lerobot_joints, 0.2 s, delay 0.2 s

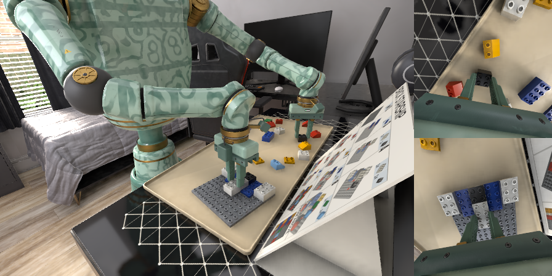R joints 54 3 -77 67 79 -99 8, 443 13 45, 0 0 -100, 99 -10 0, 24. L joints 35 52 -49 77 85 -86 -14, 438 422 30, 0 -1 -100, -83 -56 0, 30. Torso joints 389. Base. Camera 730 -322 372, -69 59 -42, 67 74 -7
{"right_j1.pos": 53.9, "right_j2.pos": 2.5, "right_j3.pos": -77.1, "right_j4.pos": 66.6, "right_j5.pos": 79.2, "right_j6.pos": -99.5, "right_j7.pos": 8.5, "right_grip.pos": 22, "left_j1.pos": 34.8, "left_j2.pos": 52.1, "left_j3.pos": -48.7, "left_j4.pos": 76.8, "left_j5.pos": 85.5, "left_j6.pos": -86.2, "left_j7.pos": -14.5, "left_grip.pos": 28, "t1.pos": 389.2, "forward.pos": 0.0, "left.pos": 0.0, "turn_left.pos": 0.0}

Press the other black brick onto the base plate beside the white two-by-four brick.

{"right_j1.pos": 53.0, "right_j2.pos": 0.7, "right_j3.pos": -77.3, "right_j4.pos": 61.7, "right_j5.pos": 77.1, "right_j6.pos": -95.9, "right_j7.pos": 4.9, "right_grip.pos": 1, "left_j1.pos": 35.1, "left_j2.pos": 51.6, "left_j3.pos": -48.8, "left_j4.pos": 75.8, "left_j5.pos": 85.4, "left_j6.pos": -86.3, "left_j7.pos": -15.0, "left_grip.pos": 19, "t1.pos": 388.8, "forward.pos": -0.1, "left.pos": 0.0, "turn_left.pos": 0.0}
